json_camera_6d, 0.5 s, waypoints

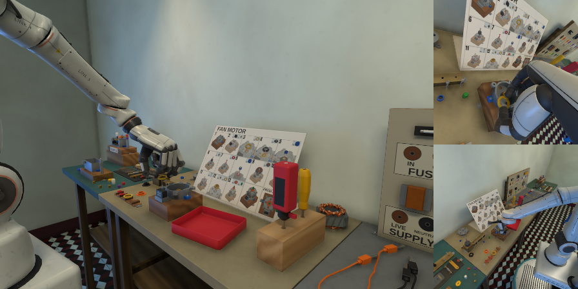R -182 116 874, 4 98 17, 100 -3 -3, 14, tips 24 41 155, 25 89 157, 9 62 94, -14 59 84, -31 58 76. Base. Camera 366, -1 -99 -17
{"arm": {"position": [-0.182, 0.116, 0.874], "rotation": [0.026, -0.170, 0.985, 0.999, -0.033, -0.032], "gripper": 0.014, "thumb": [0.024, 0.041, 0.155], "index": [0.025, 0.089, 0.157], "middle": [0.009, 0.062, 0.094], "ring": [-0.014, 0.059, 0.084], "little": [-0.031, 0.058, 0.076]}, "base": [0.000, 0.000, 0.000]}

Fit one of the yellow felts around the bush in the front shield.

{"arm": {"position": [-0.130, 0.137, 0.862], "rotation": [0.030, -0.165, 0.986, 0.999, -0.039, -0.037], "gripper": 0.000, "thumb": [0.025, 0.045, 0.153], "index": [0.025, 0.085, 0.156], "middle": [0.009, 0.062, 0.094], "ring": [-0.014, 0.059, 0.084], "little": [-0.030, 0.058, 0.076]}, "base": [0.000, 0.000, 0.000]}
